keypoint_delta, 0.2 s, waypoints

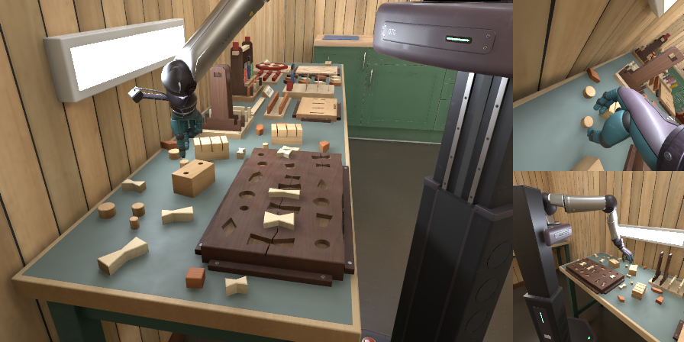R -198 370 907, 0 100 0, -15 0 99, 38, tips 15 20 124, 23 73 126, 6 74 125, -10 40 66, -21 39 59. Base. Camera 429, 0 43 90, 100 1 0

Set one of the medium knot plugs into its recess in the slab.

R499515500500500504501500495t500501500i500499500m500499500r500500499l500500499
